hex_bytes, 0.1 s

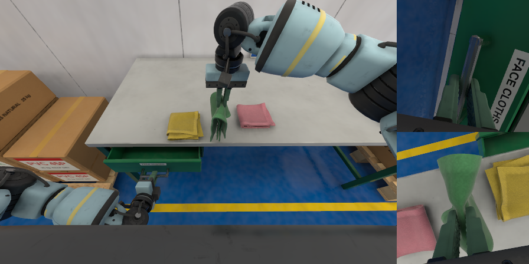R 77 295 352, 0 100 0, -100 0 -1, 9. L -188 574 208, 0 49 87, -1 -87 49, 12. Base. Head 0 52. Camera 1265, 0 79 61, 100 0 0

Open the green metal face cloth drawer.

800800800800800800F348017C4799800800800FF5800800800800800
